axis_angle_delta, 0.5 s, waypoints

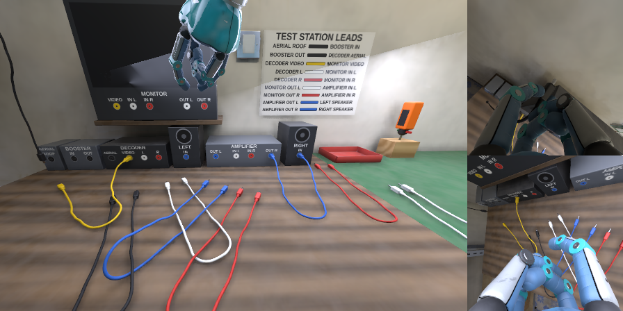R 478 71 1083, 47 45 -76, -55 -52 -66, 0, tips 0 16 97, 15 0 123, 0 -16 72, -15 0 123. L 605 505 1423, 81 10 -58, 58 -4 81, 0, tips 0 -16 97, 10 0 123, 0 16 72, -10 0 123. Base. Head 0 20. Camera 170 0 1059, 94 0 -35, 0 -100 0

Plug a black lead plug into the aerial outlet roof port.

right position: 0.0 0.0 0.0; rotation: -0.04 -0.13 -0.99 0.4; thumb: 0.0 0.7 -1.2; index: 0.0 0.0 0.0; middle: 0.0 -0.1 0.7; ring: 0.0 0.0 0.0
left position: -3.5 4.7 -5.6; rotation: 0.08 0.98 -0.18 5.3; thumb: 0.0 -0.7 -1.2; index: -1.8 0.0 -1.1; middle: 0.0 0.1 0.8; ring: 1.8 0.0 -1.1
base: 0.0 0.0 0.0
